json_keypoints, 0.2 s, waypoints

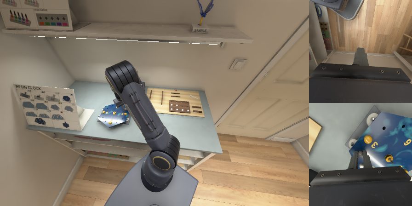R 500 -332 51, 0 0 -100, 24 97 0, 13. L 171 380 251, 1 0 -100, -48 88 -1, 0. Base. Head -54 49. Camera 17 -63 686, 39 -53 -75, -81 -59 0
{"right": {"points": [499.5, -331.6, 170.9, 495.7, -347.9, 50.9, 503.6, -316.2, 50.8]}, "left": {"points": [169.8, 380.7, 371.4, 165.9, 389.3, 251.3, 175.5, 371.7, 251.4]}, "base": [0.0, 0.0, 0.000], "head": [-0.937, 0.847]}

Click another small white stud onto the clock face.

{"right": {"points": [499.7, -332.0, 162.9, 496.2, -341.8, 42.9, 501.2, -322.4, 42.9]}, "left": {"points": [170.8, 379.6, 371.4, 166.8, 388.7, 251.4, 176.3, 371.1, 251.4]}, "head": [-0.935, 0.847]}
